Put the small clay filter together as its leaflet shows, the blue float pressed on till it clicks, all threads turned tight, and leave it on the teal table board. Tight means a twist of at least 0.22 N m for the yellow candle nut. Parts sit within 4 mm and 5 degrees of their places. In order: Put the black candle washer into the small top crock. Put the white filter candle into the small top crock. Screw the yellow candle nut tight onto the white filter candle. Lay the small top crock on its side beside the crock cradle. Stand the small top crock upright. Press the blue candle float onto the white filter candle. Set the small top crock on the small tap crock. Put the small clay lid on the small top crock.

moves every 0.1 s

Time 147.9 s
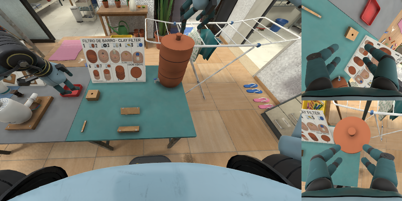C557 R540540370493585553599500513050t518467631i519533631m481533631r481467631e594521290 L406584330486590540450458576058t519537631i519462631m481463631r481537631e372543245

hold
hold
hold
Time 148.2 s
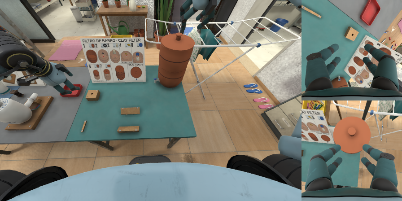C557 R540540370493585553599500513050t518467631i519533631m481533631r481467631e594521290 L406584330486590540450458576058t519537631i519462631m481463631r481537631e372543245

done
